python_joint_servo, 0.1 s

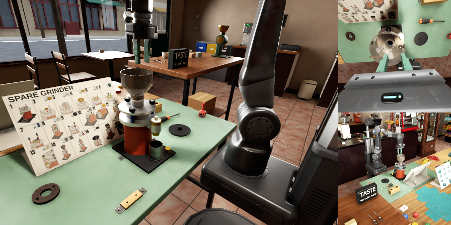R joints -26 15 76 0 88 25, 469 128 393, 0 1 -100, 1 -100 -1, 35. Torso joints 407. Base. Camera -53 606 515, 56 -71 -43, -77 -64 5
arm.servo_j([-0.454, 0.262, 1.335, 0.005, 1.539, 0.443])
arm.gripper.move(0.035)
torso.move(0.407)
base.move(0.000, 0.000, 0.000)

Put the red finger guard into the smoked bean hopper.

arm.servo_j([-0.330, 0.232, 1.411, 0.001, 1.496, 0.320])
